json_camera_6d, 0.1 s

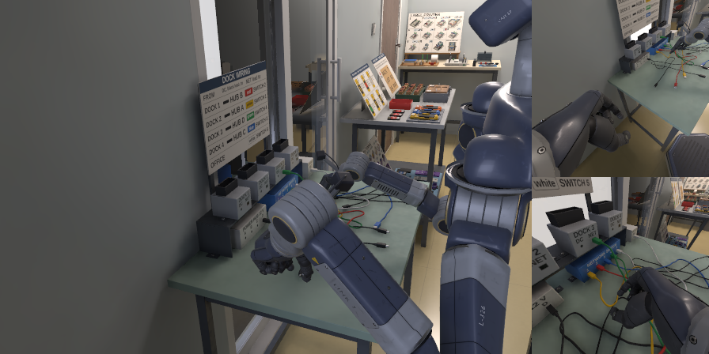R 163 77 1448, -51 76 40, 16 -37 91, 13, tips 15 27 124, 15 67 126, 7 43 74, -10 40 66, -21 39 59. L 54 162 757, 34 75 57, 64 26 -72, 14, tips 15 -26 124, 16 -68 126, 6 -43 74, -10 -41 66, -21 -39 59. Base. Camera 714, -6 -92 -38
{"right": {"position": [0.163, 0.077, 1.448], "rotation": [-0.844, -0.533, -0.065, 0.163, -0.371, 0.914], "gripper": 0.013, "thumb": [0.015, 0.027, 0.124], "index": [0.015, 0.067, 0.126], "middle": [0.007, 0.043, 0.074], "ring": [-0.010, 0.040, 0.066], "little": [-0.021, 0.039, 0.059]}, "left": {"position": [0.054, 0.162, 0.757], "rotation": [0.689, -0.610, 0.391, 0.641, 0.262, -0.721], "gripper": 0.014, "thumb": [0.015, -0.026, 0.124], "index": [0.016, -0.068, 0.126], "middle": [0.006, -0.043, 0.074], "ring": [-0.010, -0.041, 0.066], "little": [-0.021, -0.039, 0.059]}, "base": [0.000, 0.000, 0.000]}

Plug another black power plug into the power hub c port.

{"right": {"position": [0.215, 0.062, 1.474], "rotation": [-0.856, -0.473, -0.210, -0.020, -0.376, 0.927], "gripper": 0.013, "thumb": [0.014, 0.027, 0.124], "index": [0.015, 0.067, 0.126], "middle": [0.006, 0.043, 0.074], "ring": [-0.010, 0.040, 0.066], "little": [-0.021, 0.039, 0.059]}, "left": {"position": [0.054, 0.162, 0.757], "rotation": [0.689, -0.609, 0.392, 0.641, 0.262, -0.721], "gripper": 0.014, "thumb": [0.015, -0.027, 0.124], "index": [0.015, -0.068, 0.126], "middle": [0.006, -0.043, 0.074], "ring": [-0.010, -0.041, 0.065], "little": [-0.021, -0.039, 0.059]}, "base": [0.000, 0.000, 0.000]}
